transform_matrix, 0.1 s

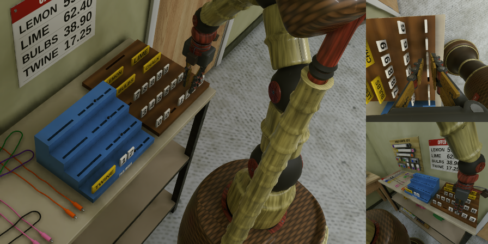R 502 -208 82, 1 0 -100, -97 -22 -1, 18. Camera -227 766 1302, 39 -52 -76, -66 -73 17
matrix: 0.225 -0.974 0.008 0.502 -0.974 -0.225 0.000 -0.208 0.002 -0.008 -1.000 0.082; gripper: 0.018

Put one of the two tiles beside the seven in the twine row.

matrix: 0.225 -0.974 0.009 0.501 -0.974 -0.225 0.001 -0.208 0.001 -0.009 -1.000 0.076
